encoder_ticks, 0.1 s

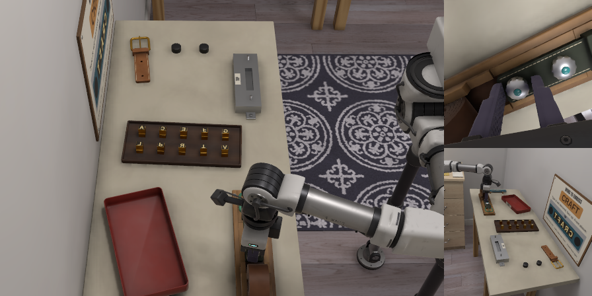R joints -90 98 83 110 79 94 -7, 623 256 824, 0 -1 -100, -25 -97 1, 32. Torso joints 478. Camera 757 931 1990, -5 -63 -78, -100 5 3
1026,3167,2987,3302,2950,3117,1972,32,478

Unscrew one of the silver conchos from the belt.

1027,3146,2972,3304,2966,3135,2320,32,478
